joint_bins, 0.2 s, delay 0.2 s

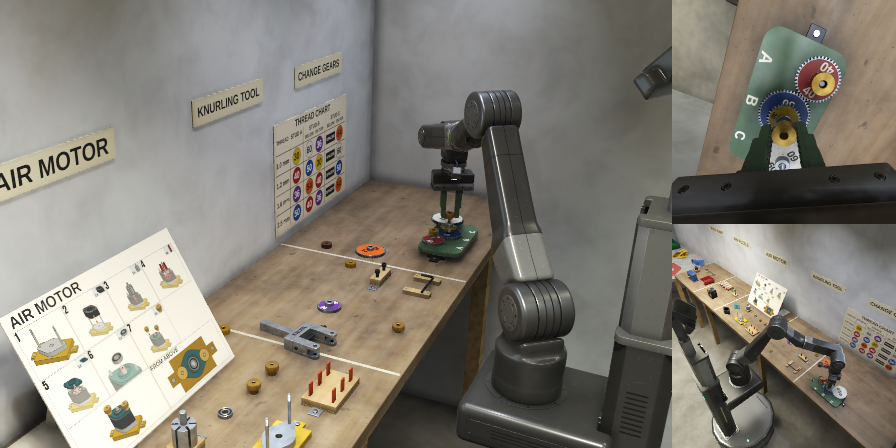R joints 49 45 59 0 76 -168, 410 -502 98, 0 0 -100, 88 48 0, 26. Torso joints 392. Base. Camera -173 1366 836, 42 -83 -37, -89 -45 1

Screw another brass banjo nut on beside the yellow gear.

128 128 128 128 127 128 1 128 128 128 128
